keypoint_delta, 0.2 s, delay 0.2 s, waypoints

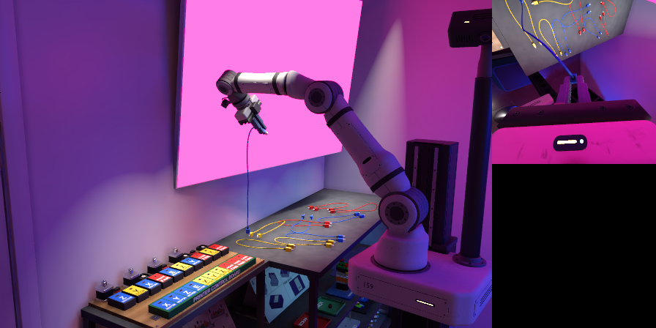R 60 165 1676, 54 76 36, 40 -61 69, 11. Base. Camera 654, 0 18 98, 100 0 0

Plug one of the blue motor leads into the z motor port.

R501500500503494508495507493 B540500497
